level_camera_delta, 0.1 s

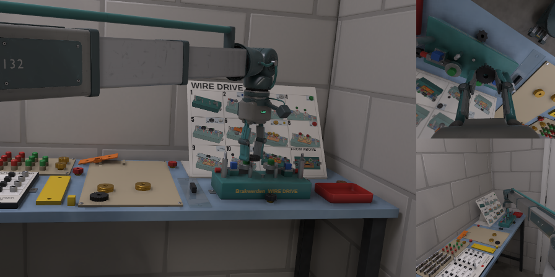R 124 230 1047, 0 100 0, -75 0 -66, 38. Base. Camera 331, 1 19 98, 100 -6 0

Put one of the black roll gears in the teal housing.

R500503500500500500494
